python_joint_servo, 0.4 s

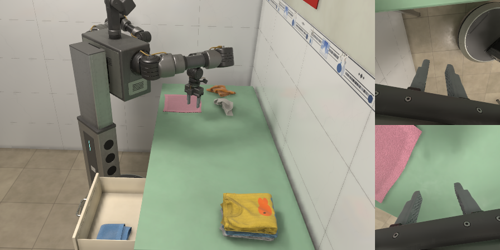R joints 95 30 -112 120 -70 -6 -9, 434 -207 892, 0 0 -100, 11 -99 0, 61. L joints 98 38 -113 126 -72 -5 -68, 418 253 912, 0 0 -100, -90 -44 0, 30. Torso joints 757. Base. Camera -858 -1406 1838, 61 59 -53, 71 -71 3
right.servo_j([1.652, 0.525, -1.962, 2.089, -1.230, -0.105, -0.149])
right.gripper.move(0.061)
left.servo_j([1.705, 0.666, -1.970, 2.196, -1.253, -0.096, -1.191])
left.gripper.move(0.030)
torso.move(0.757)
base.move(0.000, 0.000, 0.000)

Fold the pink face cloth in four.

right.servo_j([1.640, 0.490, -1.961, 2.054, -1.225, -0.103, -0.200])
right.gripper.move(0.058)
left.servo_j([1.684, 0.607, -1.956, 2.109, -1.250, -0.079, -1.083])
left.gripper.move(0.034)
